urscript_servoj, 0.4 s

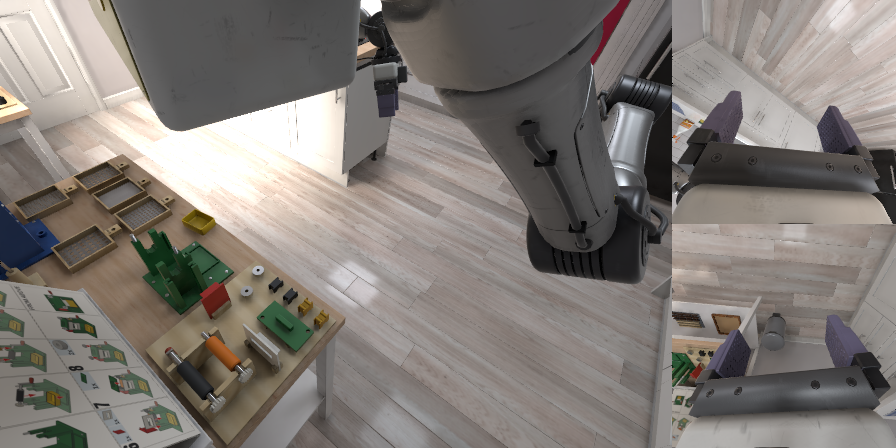R joints 34 20 -29 77 -145 96 -10, 575 -235 314, 3 7 -100, 52 -85 -4, 94. L joints 48 46 -74 100 -102 65 0, 455 176 326, -7 -39 -92, 72 61 -31, 94. Torso joints 691. Base. Camera -111 -393 721, 41 56 -72, 82 -57 3
servoj([0.5917, 0.3556, -0.5041, 1.3399, -2.5290, 1.6824, -0.1660]) # right
rq_move(0) # right
servoj([0.8370, 0.7984, -1.2973, 1.7514, -1.7888, 1.1348, 0.0053]) # left
rq_move(0) # left
set_torso([0.691])
set_base([0.000, 0.000, 0.0000])

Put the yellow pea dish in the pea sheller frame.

servoj([0.5908, 0.3555, -0.5043, 1.3395, -2.5294, 1.6811, -0.1660]) # right
servoj([0.7442, 0.8097, -1.4076, 1.7452, -1.4553, 0.7640, -0.4076]) # left
set_base([0.000, 0.000, -0.0001])
